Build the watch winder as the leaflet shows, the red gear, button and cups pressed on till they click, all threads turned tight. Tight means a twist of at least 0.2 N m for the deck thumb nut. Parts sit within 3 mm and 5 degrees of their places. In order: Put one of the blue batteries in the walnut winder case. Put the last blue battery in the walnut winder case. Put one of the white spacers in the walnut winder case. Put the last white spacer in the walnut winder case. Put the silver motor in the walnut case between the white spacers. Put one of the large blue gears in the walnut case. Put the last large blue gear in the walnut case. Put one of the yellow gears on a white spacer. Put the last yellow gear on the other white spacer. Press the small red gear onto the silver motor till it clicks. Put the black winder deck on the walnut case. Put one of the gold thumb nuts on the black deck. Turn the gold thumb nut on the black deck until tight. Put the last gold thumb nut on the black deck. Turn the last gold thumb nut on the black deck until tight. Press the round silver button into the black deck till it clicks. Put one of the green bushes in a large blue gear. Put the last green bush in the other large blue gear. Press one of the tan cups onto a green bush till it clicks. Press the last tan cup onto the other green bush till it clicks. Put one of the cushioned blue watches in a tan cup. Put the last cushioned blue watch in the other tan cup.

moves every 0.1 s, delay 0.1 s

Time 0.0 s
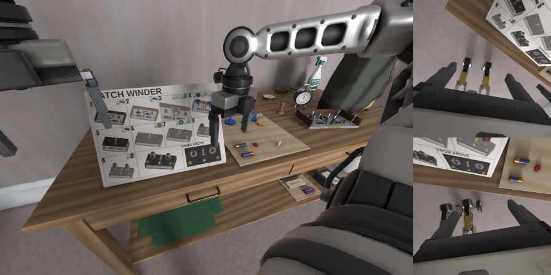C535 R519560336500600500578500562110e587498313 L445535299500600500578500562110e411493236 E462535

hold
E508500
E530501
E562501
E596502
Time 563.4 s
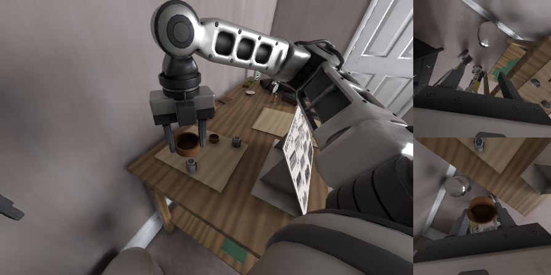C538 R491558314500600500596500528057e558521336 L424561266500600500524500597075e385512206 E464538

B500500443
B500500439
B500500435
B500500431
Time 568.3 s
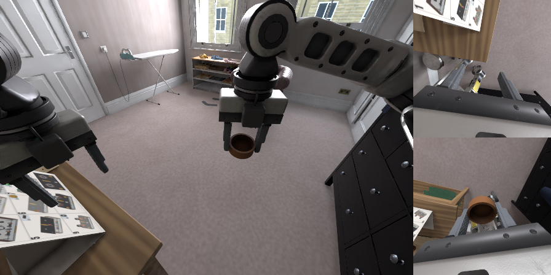C538 R528558311500600500599500485057e598521302 L448561296500600500563500578075e386512258 E489538

E631500
E606500
E572500
hold
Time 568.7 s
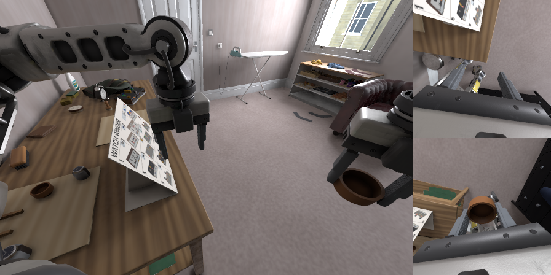C538 R569558283500600500574500433057e623521238 L493561315500600500595500531075e422512316 E522538

hold
hold
hold
hold
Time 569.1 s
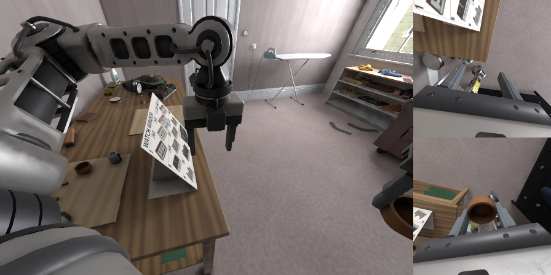C538 R576558274500600500565500424057e623521222 L505561315500600500598500518075e434512326 E530538

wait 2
L492500502500499500500
L482501506501498500500
L468501511501496500500
L456501514501495501500
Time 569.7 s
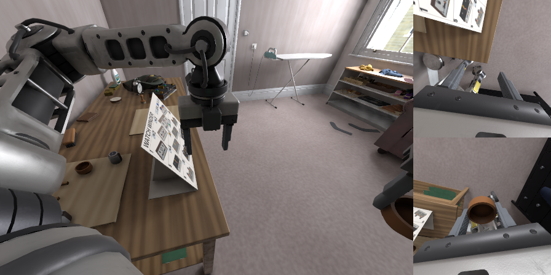C538 R576558274500600500565500424057e623521222 L501562316500600501598500519075e430514326 E530538

L450501516501494501500
L448502517502493501500
L448502517502493502500
L448502516502494502500
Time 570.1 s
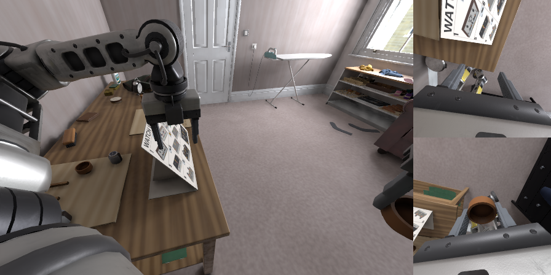C538 R576558274500600500565500424057e623521221 L481562323499600503596500528075e411521317 E530538

L447502516502494501500
L447501517502493501500
L447501518501493502500
L448502517501494502500
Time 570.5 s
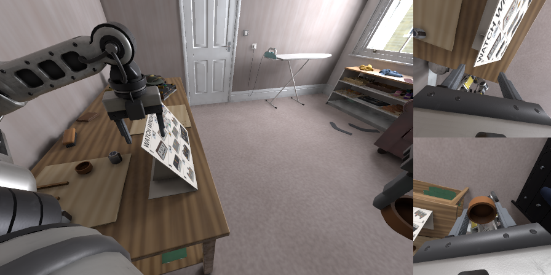C538 R576558274500600500565500424057e623521222 L458563330498600505593500537075e396530303 E530538

L448502517502494501500
L447502517502493501500e488517474
L448502518502493502500
L448502518502494502500
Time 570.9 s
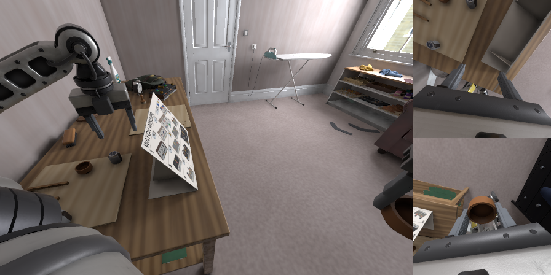C538 R576558274500600500565500424057e623521222 L436564337496600507589501546075e388537290 E530538

L448501517502494502500e493499482
L447501517502493501500e493492482
L448501518502493501500e494488485
L448501518502494501500e496487490
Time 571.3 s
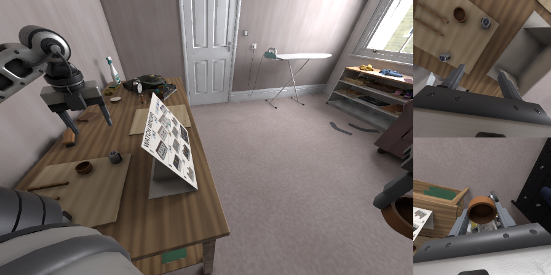C538 R576558274500600500565500424057e623521222 L413564344493599508584501554075e385538281 E530538

L448501518502494502500
L448502518502493502500
L448502518502493501500
L448502519503494501500
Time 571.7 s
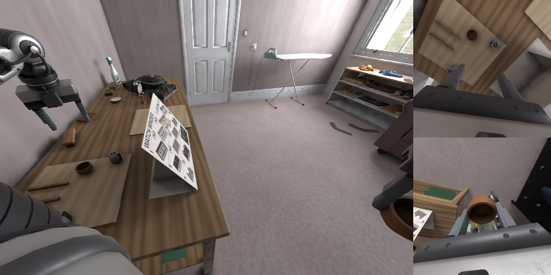C538 R576558274500600500565500424057e623521221 L390566351491599510578501562075e384535279 E530538

L450507518503493502500
L454515517502493502500
L466530514e502502509
L480544509501498501500e500504503
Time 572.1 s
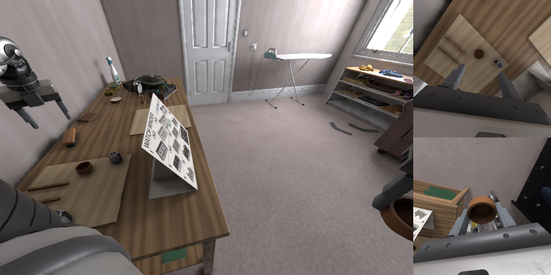C538 R576558274500600500565500424057e623521221 L368569358488599511571500570075e385533283 E530538

L492552505e498503498
L498554502e499503498
L501554501
L501554501
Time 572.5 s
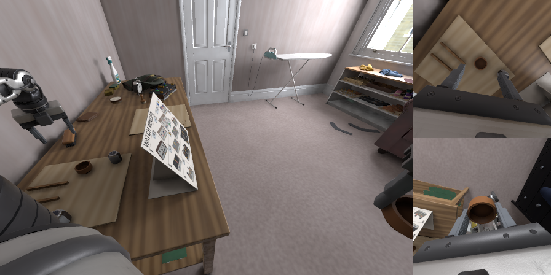C538 R576557274500600500565500424057e623520222 L363589360487599511570501571075e385534283 E530538

L500553501
L500549500
L500535500
L500520500
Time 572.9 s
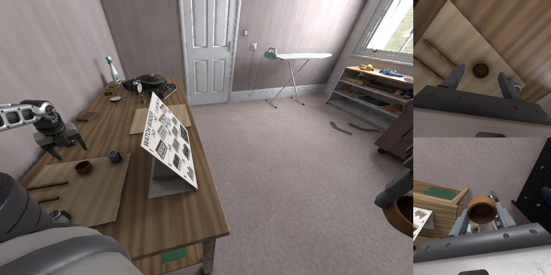C538 R576557274500600500565500424057e623520222 L363611360487599512570501571075e387534287 E530538

L501509500
L501505500
L500503500
hold
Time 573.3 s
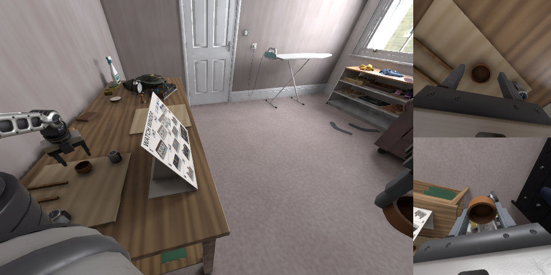C538 R576557274500600500565500424057e623520222 L363617360487598512570500571075e388535290 E530538

L500501500
hold
L500500500
hold
L500500499
L504504497
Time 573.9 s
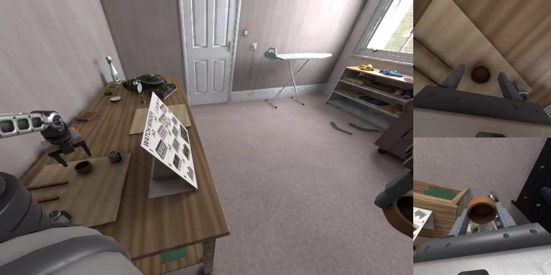C538 R576557274500600500565500424057e623520222 L363618360487598512570500571075e388535290 E530538

L507508495
L506512495501501500500
L504513496
L503514498500500499500
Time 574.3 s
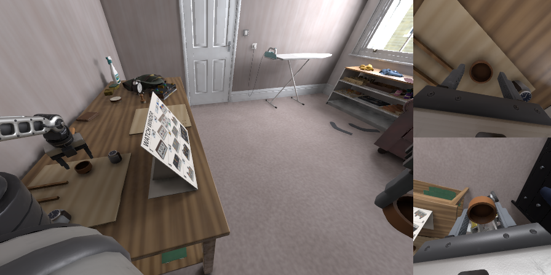C538 R576557274500600500565500424057e623520222 L365621359487598512571500571075e387535289 E530538

L502514500
L500513500
L500511500
hold
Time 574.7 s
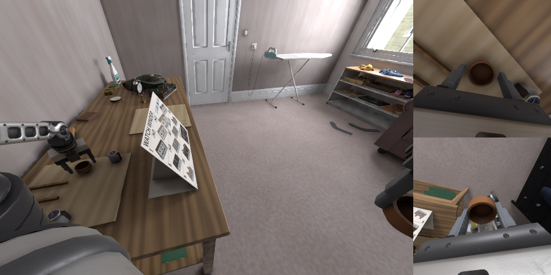C538 R576557274500600500565500424057e623520222 L366627358488599512571500571075e389535292 E530538

hold
L500500500
L500500500500500500460
L500500500500500500460
L500500500500500500460
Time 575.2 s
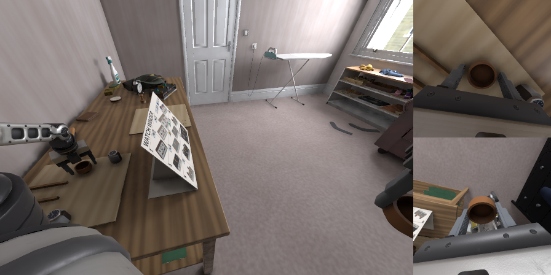C538 R576557274500600500565500424057e623520222 L366628358488599512571500571075e389536293 E530538

L500500500500500500490
L500500500500500500490
L500500500500500500490
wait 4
L500492500
L500484500
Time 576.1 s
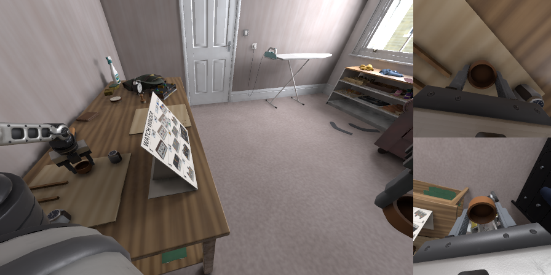C538 R576557274500600500565500424057e623520222 L366628358488599512571500571056e389536293 E530538

L503475498
L507469497
Re501500500 L514465493499502500500e490497475
L522464489499504499500
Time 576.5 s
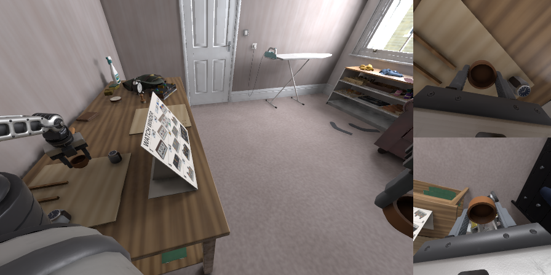C538 R576557274500600500565500424057e623520222 L368617357488599512571500571056e386534286 E530538

L531466486499505499500
L536468482498506499500
L539469481498506499500
L540470481498506499500e496499481
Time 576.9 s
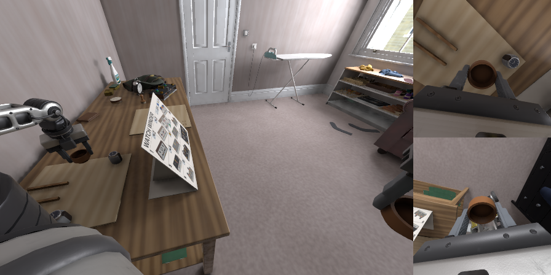C538 R576558274500600500565500424057e623521222 L381603351490599512576500565056e383533275 E530538

L541470481498506499500
L541469481498506498500
L541470480497506498500
L540470481498507498500
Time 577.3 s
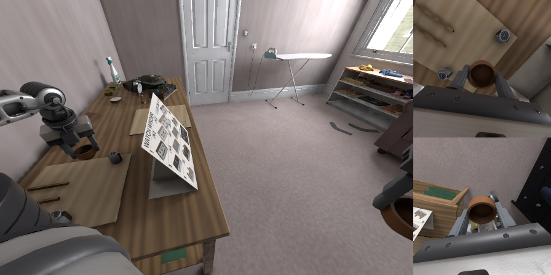C538 R576558274500600500565500424057e623521222 L398589342492599511582500558056e382532268 E530538

L540469481498507498500e500503500
L541469481498506499500
L542470481497506499500
L543471481497506498500
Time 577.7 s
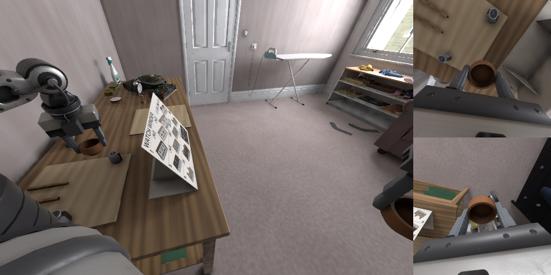C538 R576558274500600500565500424057e623521222 L415576334494599509587501550056e382532268 E530538

L545473482498507498500
L546476484498507498500
L548479485497507498500
L549481486497506498500
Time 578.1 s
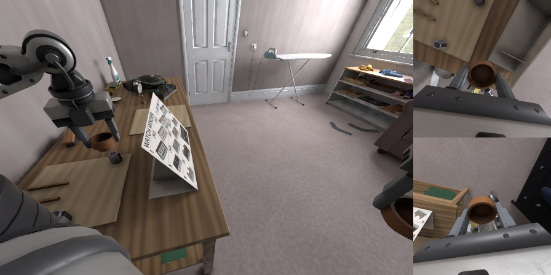C538 R576558274500600500565500424057e623521222 L434564327496600507591500541056e383532276 E530538

L551484486498506499500
L552487488498506499500
L553491490498506499500
L553494491498505499500e539497550
